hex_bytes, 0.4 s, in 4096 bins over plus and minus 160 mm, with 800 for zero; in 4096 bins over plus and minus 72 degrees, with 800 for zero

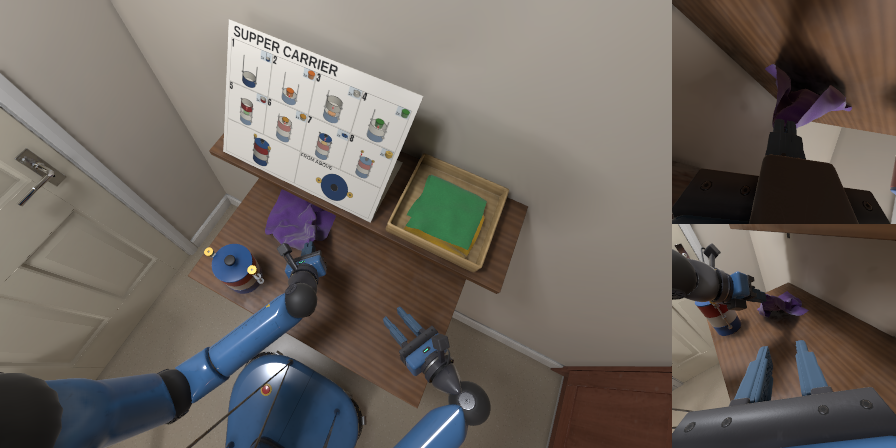R 154 800 103, -51 41 76, 83 0 56, 31. L -59 873 304, 3 64 77, -93 30 -21, 2. Base. Camera 1037, 2 92 40, 100 -2 0

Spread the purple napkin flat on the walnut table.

800800800800800800ABE7997195BE87A823784F70800800800
